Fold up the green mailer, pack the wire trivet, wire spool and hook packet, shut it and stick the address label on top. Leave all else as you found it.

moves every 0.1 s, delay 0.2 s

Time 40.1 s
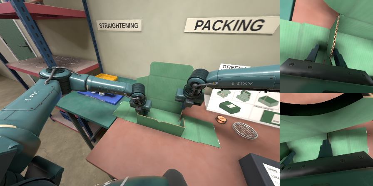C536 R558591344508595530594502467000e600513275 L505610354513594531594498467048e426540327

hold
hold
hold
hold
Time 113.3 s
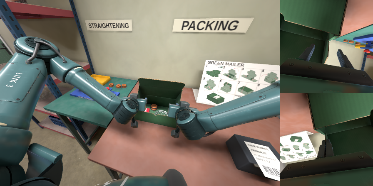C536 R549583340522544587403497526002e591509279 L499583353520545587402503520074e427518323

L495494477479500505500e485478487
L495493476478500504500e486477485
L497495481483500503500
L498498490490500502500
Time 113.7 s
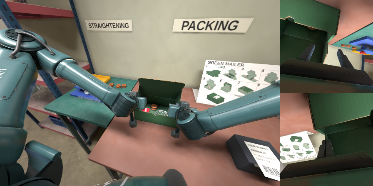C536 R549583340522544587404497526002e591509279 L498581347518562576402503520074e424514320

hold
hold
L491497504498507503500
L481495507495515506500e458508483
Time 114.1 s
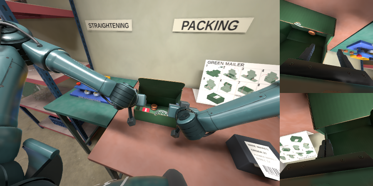C536 R549583340522544587404498526002e591509278 L497580343516572568402504520074e421509317

L472493510492521509500e446516476
L468491512491524511500e450517472
L473484512490526511500e463509474
L481475511490527511500e482499482
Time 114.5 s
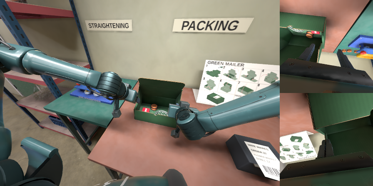C536 R549583340522544587404497526002e591509279 L490578346523578559408498538074e406513311

L490465511490528512500e497488491
L499454511490529513500e515479502
L507445510489530513500e528475510
L510441509489530513500e538474515
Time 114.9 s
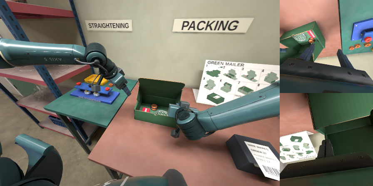C536 R549583340522544587404497526002e591509279 L481565352529590534435493575074e396513303

L517448507489529512500e547476518
L534465504490527511500e559480521
L549484500491525510500e568486522
L558497497493522509500e572494519
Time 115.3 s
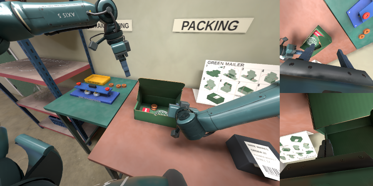C536 R549583340522544587404498526002e591509279 L485543355522597511469497595074e411502308

L560503496494519508500e575501515
L561505496494518508500e580507509
L557504497494516507500e580512502
R501501500500500501500 L547503497495513506500e571516494
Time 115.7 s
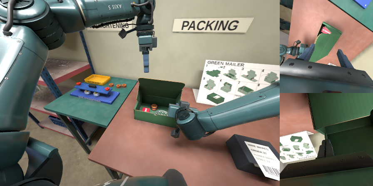C536 R549583340522544587404498526002e591509279 L508540354509599493503507600074e442499317

L532502497497509504500
L515501499499505501500
hold
hold
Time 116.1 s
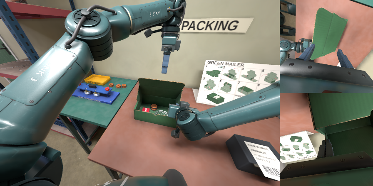C536 R549583340522544587403498526002e591509279 L529541352497599484524516596074e473505315

hold
hold
L500506500
L500513499
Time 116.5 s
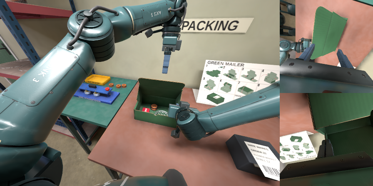C536 R549583340522544587403498526002e591509279 L529541352498599484524516596074e474506315

L500519497500501500500
L499522495501502500500
L498522491
L497521487
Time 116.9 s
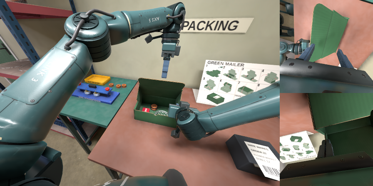C536 R549583340522544587403498526002e591509279 L529547351498599485525515596074e471506317

L497522487
L497525491
L499527496
L500528500
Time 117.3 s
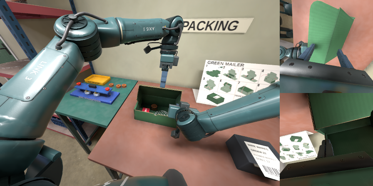C536 R549583340522544587403498526002e591509279 L528556346498599485526515595075e464507319

L501528506
L502526510
L503521512
L503514511
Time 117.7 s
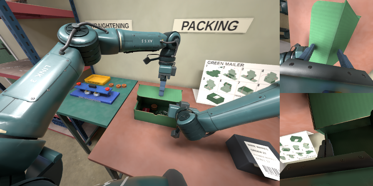C536 R549583341522544587403498526002e591509279 L528567346498599484526516595075e462511322

L502508507
L501503504
hold
hold
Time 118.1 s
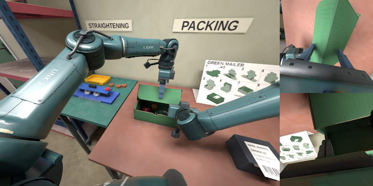C536 R549583340522544587403498526002e591509279 L529571349498599485525515595075e464514323

R500501500500501501512
hold
hold
hold
hold
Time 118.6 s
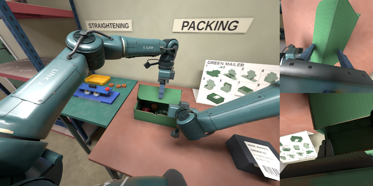C536 R549583340523544587404497527002e591509279 L529572349498599485526515595075e464514323

R500500500
hold
hold
R497499493496500501500
R493497481489501503500e502486491
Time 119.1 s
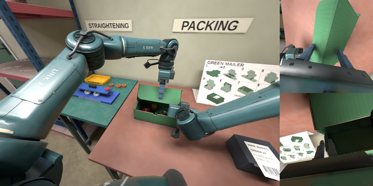C536 R550584340523544587404497527014e591509279 L529572349498599485526515595075e464514323

R500497476487501503500e509484485
R515499478490499503500e521488478 Le502497498
R520503488493495502500e529498477
R512508500494490500500e530510483
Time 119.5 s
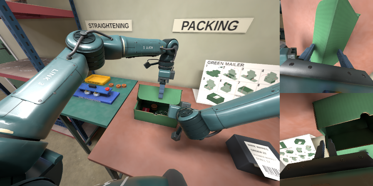C536 R548582334522555581404497528014e593505275 L529571349498599485526515595075e464514323

R503511507495487500500e526517489
R500510507496488500500e521518492
R499506505497492500500e514514495 L500501501
Re506507498
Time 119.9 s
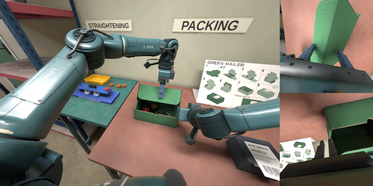C536 R554585332511563577401498515014e605507267 L529572349498599485526515595075e464514322

hold
hold
R498502501500500500486e500505502
R496504501e501509504
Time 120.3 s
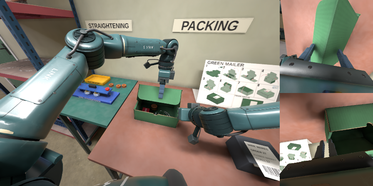C536 R553587333505565576400499508014e608511266 L529572349498599485525515595075e464514322

R495506502e500511506
R494507502500501500500e499512508
R496509501
R498510501
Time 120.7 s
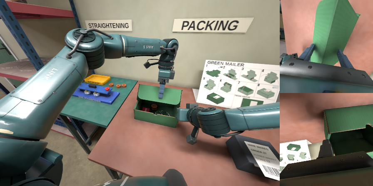C536 R552588334505565576400499508000e609514268 L529571349498599485525515596075e464514322

R500510501
R501512500
hold
hold
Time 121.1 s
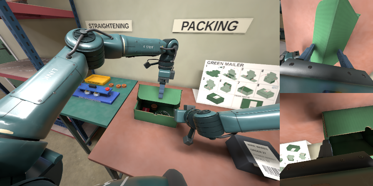C536 R551590335506563577400499509000e608517270 L529571349498599485525515596075e464514323

R500512499
hold
hold
L500506501502500500500
L500511500505500499500
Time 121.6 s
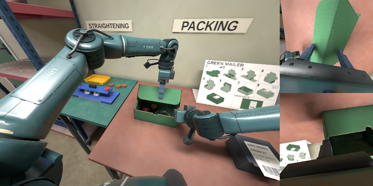C536 R551590335506562578400498509000e609518270 L529571349498599485525515596075e464514323

L499515498509500498500
L499518497513500497500
L499519496516500496500
L499518496517500495500
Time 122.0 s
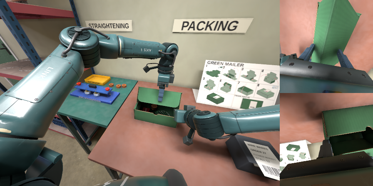C536 R551590335506562578400498509000e609518270 L528576348500600494525506597075e461513323

L498517496517500496500
L498516496516501496500
L499514496513501497500
L499510497509500497500
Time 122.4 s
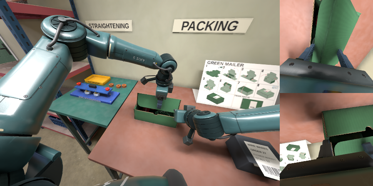C536 R551590335506562578400498509000e609518270 L528583345506598520525479595075e454507322

L500506499504500499500e502494496
L500503500
hold
hold
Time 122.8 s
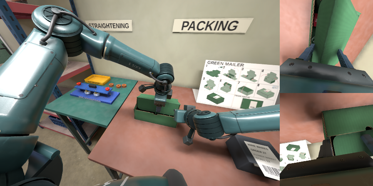C536 R551589335506562578400498509000e609518270 L527586344510594532524467591075e454504320

L500502499496500501505
L499502498492500503500
L499502497487500504500
L499503496484500504500
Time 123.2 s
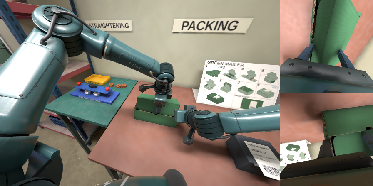C536 R551589335506562578400498509000e609518270 L527586344509595530524469592079e454504320

L499503496482500505500
L499504497482500505500
R501509498 L499505497482500505500
R502506498 L499507497482500504500
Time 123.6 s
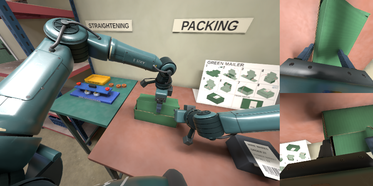C536 R551589335506562578400498509000e609518270 L527585342503600508525492596080e455509322

R504501499 L499509498486500504500
R506495499 L499510499491500503500
R511486497e507486486 L500510500495500501500
R515479496e511483479 L500507500
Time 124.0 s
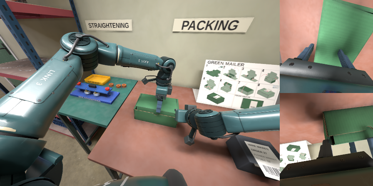C536 R552589334506564577400498509000e609517269 L527587341498599487525513596080e458516324

R516480496 L500498500
R515485496e513497480 L500488500499500501500
R509492497e509501488 L500484500
R503497499 L501487500
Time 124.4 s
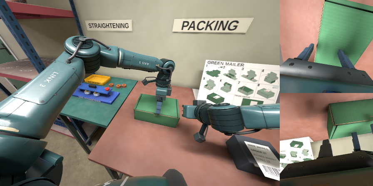C536 R558581332506564576400499509000e613512261 L526588341497599484525516595080e459518325

L500493500
L500498500
hold
hold
